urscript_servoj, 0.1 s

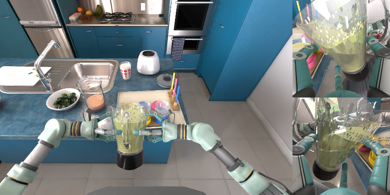R joints 23 30 -39 104 112 -50 86, 461 18 130, 20 97 -16, 69 -26 -68, 119, tips 0 -74 146, 53 45 145, -43 39 146. L joints 18 36 -20 95 137 -78 80, 462 122 128, 12 -98 -16, -70 -20 69, 120, tips 0 75 146, 48 -48 145, -45 -40 146. Torso joints 504. Base. Head 0 43. Camera 111 2 644, 73 0 -69, 0 -100 0
servoj([0.3983, 0.5149, -0.6747, 1.8142, 1.9526, -0.8661, 1.5001]) # right
rq_move(42) # right
set_thumb([0.000, -0.074, 0.146]) # right
set_index([0.053, 0.045, 0.145]) # right
set_middle([-0.043, 0.039, 0.146]) # right
servoj([0.3081, 0.6340, -0.3495, 1.6512, 2.3969, -1.3594, 1.3978]) # left
rq_move(40) # left
set_thumb([0.000, 0.075, 0.146]) # left
set_index([0.048, -0.048, 0.145]) # left
set_middle([-0.045, -0.040, 0.146]) # left
set_torso([0.504])
set_base([0.000, 0.000, 0.0000])
set_head([0.0008, 0.7501])

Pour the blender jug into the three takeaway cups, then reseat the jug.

servoj([0.3932, 0.5610, -0.6438, 1.8090, 2.0578, -0.9062, 1.4647]) # right
rq_move(70) # right
set_thumb([0.000, -0.067, 0.148]) # right
set_index([0.051, 0.029, 0.148]) # right
set_middle([-0.043, 0.025, 0.147]) # right
servoj([0.3391, 0.5594, -0.4102, 1.6978, 2.2880, -1.2778, 1.4492]) # left
rq_move(67) # left
set_thumb([0.000, 0.067, 0.148]) # left
set_index([0.050, -0.029, 0.148]) # left
set_middle([-0.044, -0.025, 0.147]) # left
